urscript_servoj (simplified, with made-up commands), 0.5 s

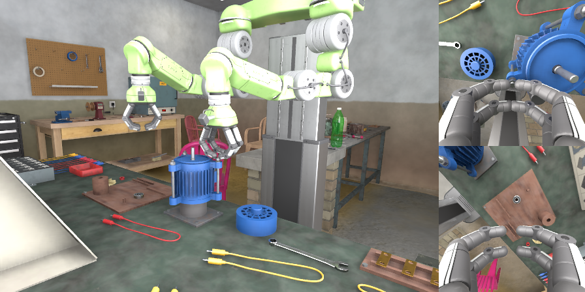R joints 3 -3 80 40 100 165 133, 523 -243 230, -5 -7 -100, 84 -55 0, 14, tips 19 -15 131, 18 15 130, -18 15 130, -18 -15 131. L joints -17 -15 90 30 57 -141 170, 474 65 176, -8 -1 -100, 13 -99 0, 6, tips 19 12 131, 18 -11 131, -18 -6 129, -18 6 129. Torso joints 807. Base. Camera 1076 573 356, -75 -64 -18, -65 76 1
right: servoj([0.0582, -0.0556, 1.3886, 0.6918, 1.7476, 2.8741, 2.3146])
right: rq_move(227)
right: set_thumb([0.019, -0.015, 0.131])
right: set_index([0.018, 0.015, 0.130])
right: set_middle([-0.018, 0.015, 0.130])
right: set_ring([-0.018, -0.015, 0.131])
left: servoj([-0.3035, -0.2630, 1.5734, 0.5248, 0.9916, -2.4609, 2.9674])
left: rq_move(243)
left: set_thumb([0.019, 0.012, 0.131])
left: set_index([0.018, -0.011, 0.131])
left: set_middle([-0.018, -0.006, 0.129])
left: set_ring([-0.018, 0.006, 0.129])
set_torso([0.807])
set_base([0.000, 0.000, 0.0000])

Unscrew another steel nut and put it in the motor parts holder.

right: servoj([0.0584, -0.0567, 1.3894, 0.6922, 1.7475, 2.8742, 2.3144])
right: rq_move(226)
right: set_index([0.018, 0.015, 0.131])
right: set_middle([-0.018, 0.015, 0.131])
left: servoj([-0.3041, -0.2609, 1.5844, 0.5162, 0.9985, -2.4703, 2.9700])
left: rq_move(255)
left: set_thumb([0.018, 0.004, 0.127])
left: set_index([0.018, 0.001, 0.123])
left: set_middle([-0.018, 0.002, 0.124])
left: set_ring([-0.018, -0.002, 0.124])
set_base([0.000, 0.000, 0.0004])
